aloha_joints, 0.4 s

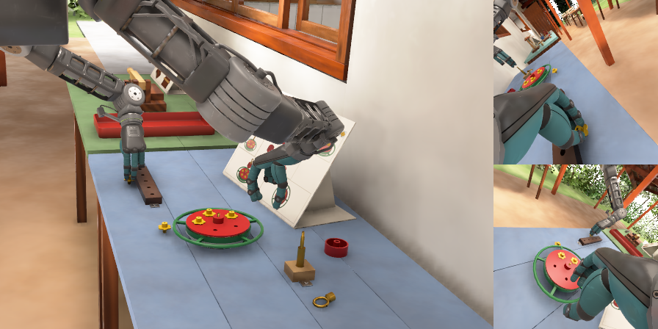R joints 39 42 -61 79 97 -68 -87, 473 -188 136, 0 3 -100, -26 96 3, 40, tips 15 19 125, 24 74 125, 7 74 125, -10 40 66. L joints 16 49 -44 70 98 -69 -112, 378 338 30, -1 -4 -100, 25 97 -4, 6, tips 15 -33 125, 24 -55 125, 6 -55 126, -10 -40 65. Torso joints 552. Base. Camera -281 -1199 640, 54 78 -32, 83 -55 6
[0.288, 0.853, -0.774, 1.222, 1.716, -1.207, -1.953, 0.07, 0.015, -0.033, 0.125, 0.024, -0.055, 0.125, 0.006, -0.055, 0.126, -0.010, -0.040, 0.065, 0.685, 0.732, -1.063, 1.373, 1.686, -1.187, -1.520, 0.41, 0.015, 0.019, 0.125, 0.024, 0.074, 0.125, 0.007, 0.074, 0.125, -0.010, 0.040, 0.066, 0.552, 0.000, 0.000, 0.000]

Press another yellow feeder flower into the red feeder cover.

[0.279, 0.885, -0.764, 1.279, 1.720, -1.212, -1.919, 0.00, 0.017, -0.050, 0.120, 0.023, -0.050, 0.123, 0.006, -0.047, 0.122, -0.010, -0.040, 0.061, 0.685, 0.732, -1.063, 1.373, 1.686, -1.187, -1.520, 0.42, 0.015, 0.020, 0.125, 0.024, 0.074, 0.125, 0.006, 0.075, 0.126, -0.010, 0.040, 0.066, 0.552, 0.000, 0.000, 0.000]
